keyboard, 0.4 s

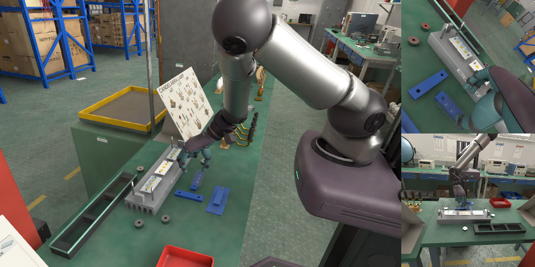R 1 498 641, -2 100 -1, -100 -2 -5, 47, tips 15 16 124, 24 78 126, 6 78 125, -10 40 66, -22 39 60. Base. Camera 1376, 2 49 87, 100 -4 0

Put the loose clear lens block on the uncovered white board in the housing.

> d8 f8 s1 e10
